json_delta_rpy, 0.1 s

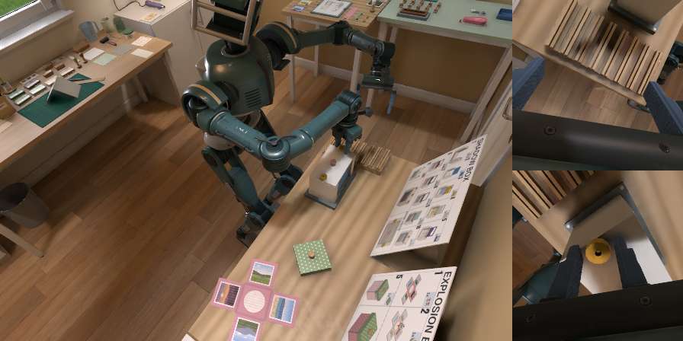R 446 22 144, 0 0 -100, 93 -36 0, 35. L 466 228 180, 16 -54 -82, -96 -28 -1, 110. Base. Camera 729 -748 1011, -44 46 -77, 81 58 -12

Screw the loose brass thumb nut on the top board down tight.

{"right": {"rotation": {"roll": 0.0, "pitch": 0.0, "yaw": 11.7}}}
